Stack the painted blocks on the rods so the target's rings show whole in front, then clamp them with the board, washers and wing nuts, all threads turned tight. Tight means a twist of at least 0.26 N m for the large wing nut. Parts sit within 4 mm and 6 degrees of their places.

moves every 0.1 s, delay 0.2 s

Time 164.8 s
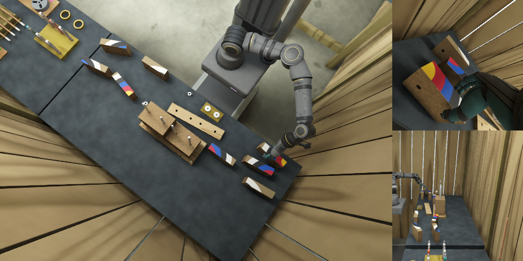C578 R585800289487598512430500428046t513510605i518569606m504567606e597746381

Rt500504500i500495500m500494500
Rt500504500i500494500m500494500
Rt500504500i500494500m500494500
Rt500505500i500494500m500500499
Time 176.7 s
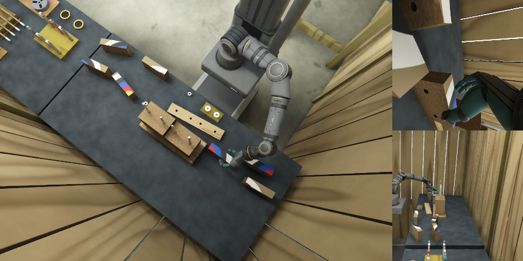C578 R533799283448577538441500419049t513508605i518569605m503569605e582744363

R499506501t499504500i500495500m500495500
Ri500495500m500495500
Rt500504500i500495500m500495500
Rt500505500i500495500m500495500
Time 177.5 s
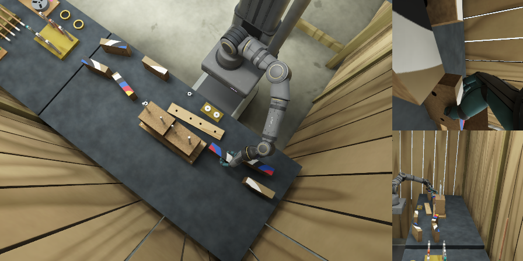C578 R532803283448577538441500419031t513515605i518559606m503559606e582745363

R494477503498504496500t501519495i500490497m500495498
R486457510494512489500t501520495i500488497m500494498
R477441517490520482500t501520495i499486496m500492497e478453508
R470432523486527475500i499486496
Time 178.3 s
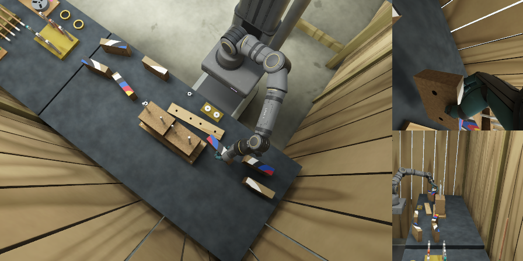C578 R524778291487593533419510442028t513517604i517558605m503558605e572725368

R466438531482530469500
R466439532482530469500
R466441534482530469500e461468530
R465444535482529469500e461472531
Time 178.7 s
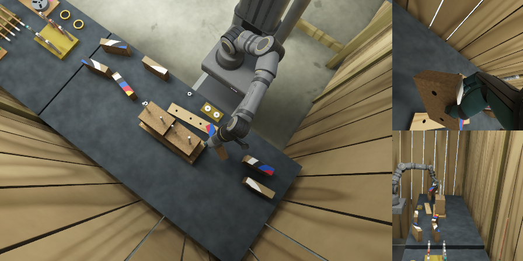C578 R516761298522596515411526464028t513517605i517558605m503558605e560712375

R463447535482529469500e463476531
R461452535482530469500e466481529
R460457534483531469500e469485526
R459464533483531469500
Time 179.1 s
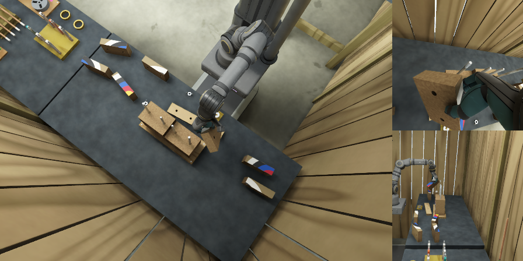C578 R505741309556581481417554486028t513517605i517558605m503558605e549704385

R457471532484532470500
R456479531485533471500
R454485529486534472500
R453491527486535472500
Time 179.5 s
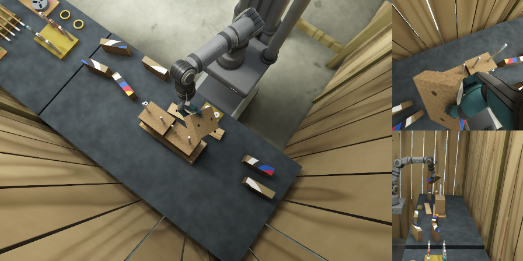C578 R494731317566558451433575499028t513517605i517558605m503558605e541701392

R451495525486536473500
R451500523487536474500
R450504522487537475500
R449509522488538475500
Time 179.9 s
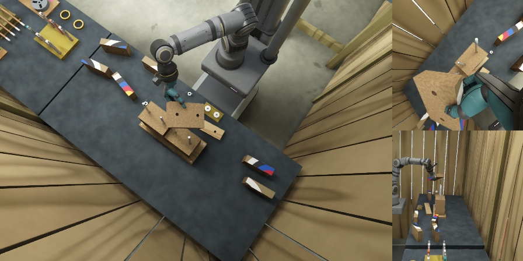C578 R478727325551526418463593507028t513517605i517558605m503558605e537700394

R450512521488537476500
R456515519490533479500
R466516514492526484500
R478513509495516490500
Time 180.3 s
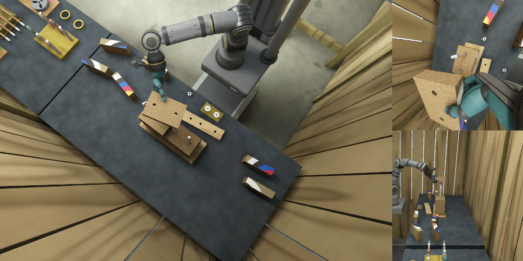C578 R461730331520505402491600503028t513517605i517558605m503558605e534701392

hold
hold
R499500500500501500500
hold
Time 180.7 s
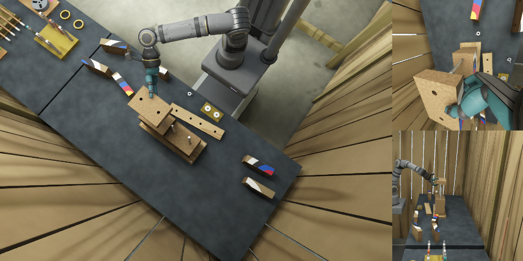C578 R456733333506500400500600500028t513517605i517558605m503558605e533701391

hold
Rt500520495
R499500500
R499501499499499501500
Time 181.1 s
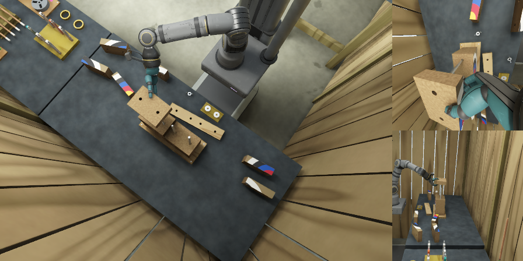C578 R456733333506500400500600500028t513517605i517558605m503558605e533701391

R499503499
R499504498498498502500
R499504499498498502500
R500504499
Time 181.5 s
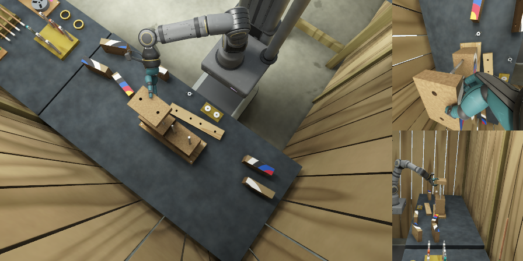C578 R455733333506499400499600499028t512517604i517558605m503558605e533701391

R500504499
R500508499
R500512500
R500517500
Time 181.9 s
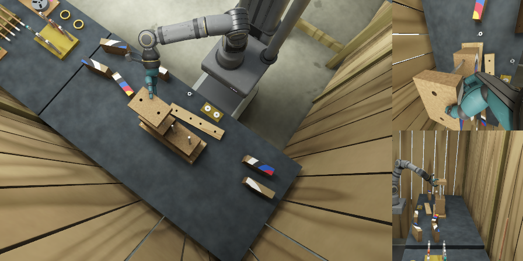C578 R456734332508498400497600498028t512517604i517558605m503558605e532702390

R500520500
R500523500
R499527500e496503495
R499535500
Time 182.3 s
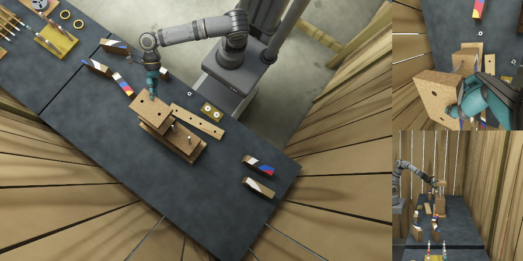C578 R456740332508498400497600498028t512517604i517558605m503558605e532702389

R499545501
R499553501
R499554501
R499540501
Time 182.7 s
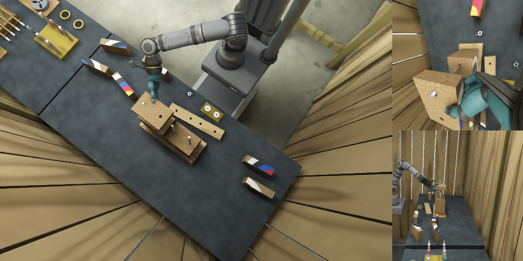C578 R456753332508498400497600497028t512517604i517558605m503558605e530704385

R499523501
hold
hold
hold
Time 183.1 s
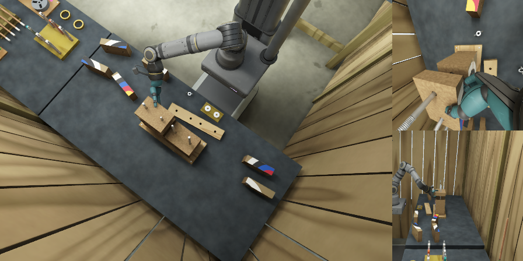C578 R455763333508498400497600497028t512517604i517558605m503558605e527707381

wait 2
R502502503t501515497i500490498m501494499
R505503507t500505499i500496499m500498499
R508504510t500499500i500501500m500501500e505499500
R509503512t499499500i500501500e506499499
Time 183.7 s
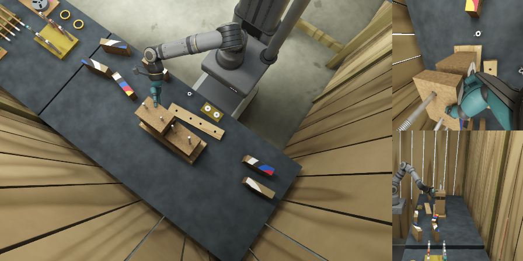C578 R455763333508498400497600498029t512517605i517558605m503558605e527707381

R509504513t498499500i500503500m500503500
R508505511t499498500
R507506509500499500500t499495500i500507500m500506500
R506505508t500491500i500512500m500511500
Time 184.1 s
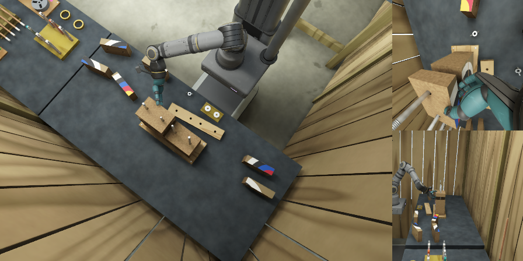C578 R458765336508498400497600498033t512515605i518561606m503560605e529706381

R506503508i500511500m500511500
R507499509499500501500
R511492510495501506500
R514485510491501512500
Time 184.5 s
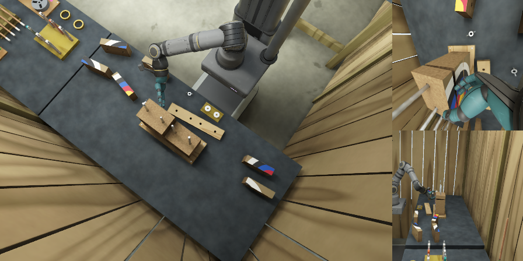C578 R460766339509498400497600497052t512507605i518573606m503571605e530705382

R515481510486501520500i500499500
R513483510484500525500
R507488511484498527500e504491534
R500493512487496528500e496498510
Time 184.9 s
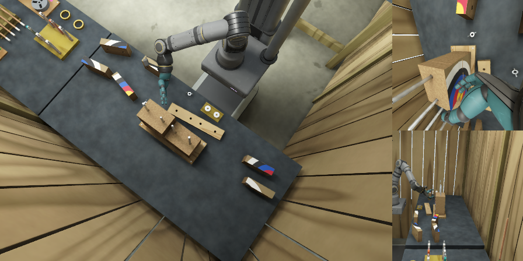C578 R464761342508489401484598488055t512506605i518573606m503573605e535700394

R491497516491494530500e485507480
R483502519494492532500e475514462
R477507520498491530500
R475511519501491525500
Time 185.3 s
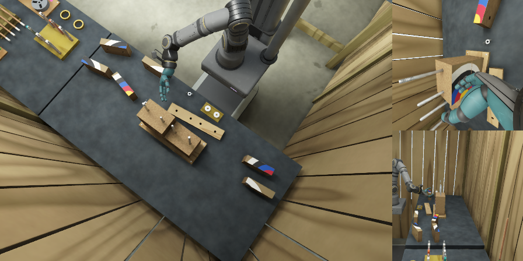C578 R464759347520480404452584473055t512505605i518572606m503573605e532701393

R474512518502492521500e464531455
R474512518503494518500e464550438
R475512516504494517500e464577421
R481510511504495514500e470583428
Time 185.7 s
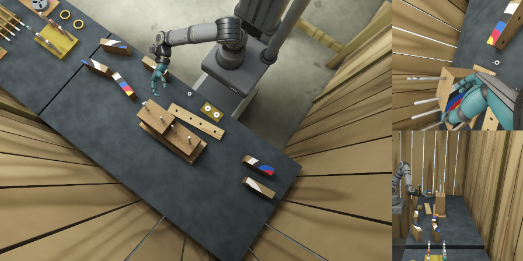C578 R458762352531487406437571469055t512505605i518572606m503573605e521709379

Re481563452
hold
R500500500500499501500
hold
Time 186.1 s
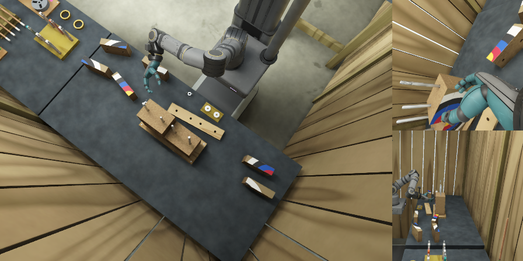C578 R452765356537496407429563469055t512505605i518572606m503573605e514730361

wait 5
R500500500
hold
hold
hold
R500500499501500500500
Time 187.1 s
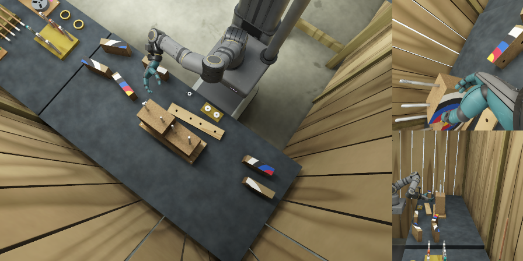C578 R452765356537496407429562468055t512505605i518572606m503573605e514731361

R502501498503499499500e503496501
R504502497505498497500e506491503
R508504496508497496500e509485506
R511506497511496494500e512481508
R515508497515495494500e516476511
R519510500519493494500e519472515
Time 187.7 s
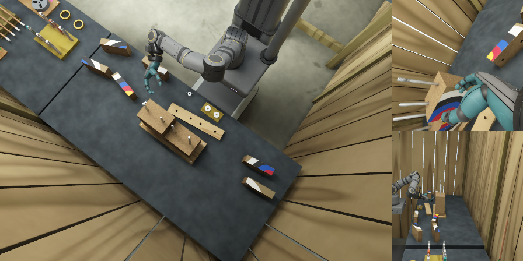C578 R454766355539499408431566470055t512505605i518572606m503573605e516727362

R522511503522490495500e521469519
R526512509526488496500e522467524
R528513516528485499500e523465529
R528514525531483502500e524465534
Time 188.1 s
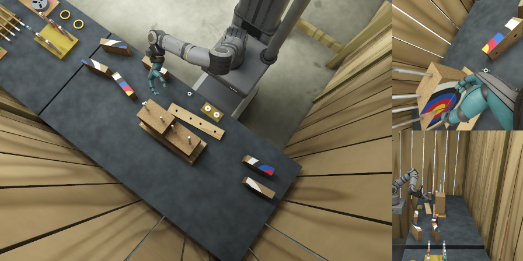C578 R461770355548517414438576481055t512505605i518572606m503573605e522718367

R525515534533480506500e523466540
R519514542534477510500e521468545
R511513549534474514500e518471550
R502511554533472518500e515474553
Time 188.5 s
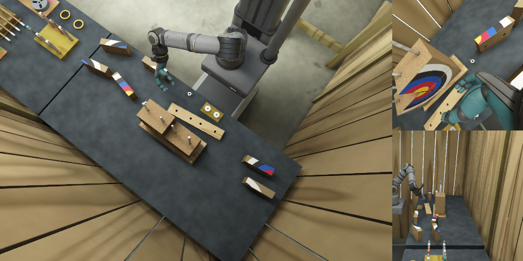C578 R469775363560541431439579493055t512505605i518572606m503573605e529708379

R490508556532470522500e511478556
R478505555529468526500e507483558
R466502550526466529500e503488558
R457499542523465531500e498493558
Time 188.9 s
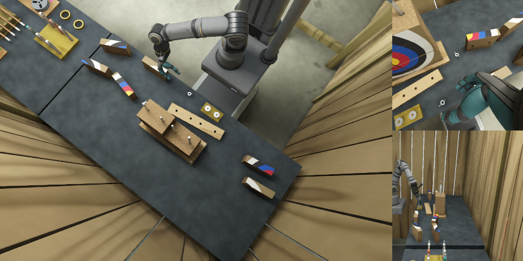C578 R469780383563574474423564498055t512505605i518572606m503573605e533700396

R450496533519465532500e495498556
R447494523516466532500e491502553
R446492513512467531500e488505548
R448490503509469530500e487507543
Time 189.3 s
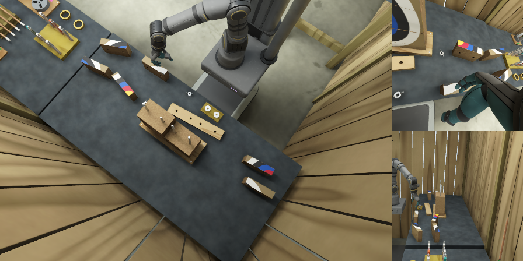C578 R457780395541591508411542482055t512505605i518572606m503573605e532699413

R452490496507471528500e486509538
R458490491505474525500e486510532
R465491488503477521500e487510527
R473492487502481517500e489509522
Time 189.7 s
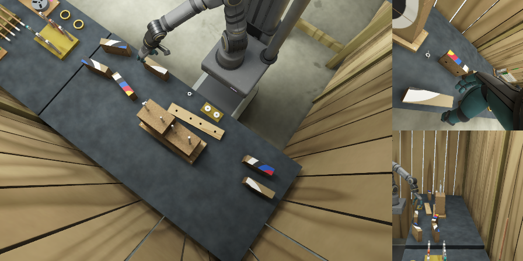C578 R440777397506596526412517455055t512505605i518572606m503573605e528701426

R480493488501485514500e491508517
R486495491501490510500
R492497494500494506500
hold
